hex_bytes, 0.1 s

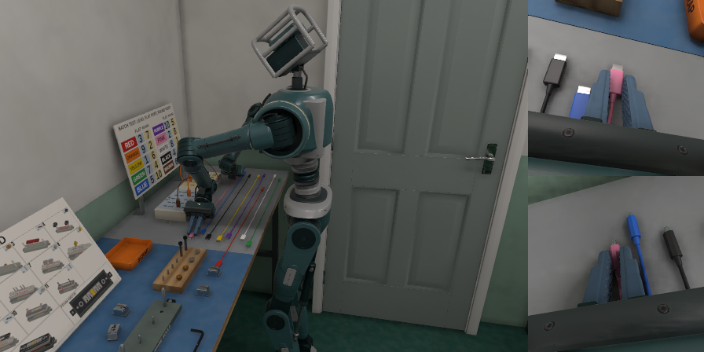R -140 696 1856, 17 54 82, 98 0 -21, 11. L -268 696 1248, -18 54 -82, -98 0 21, 15. Base. Camera 711, 0 36 93, 100 0 0

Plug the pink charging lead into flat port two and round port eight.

81F7FE7E2800800800FFF8228037DE800800800FFF800800800
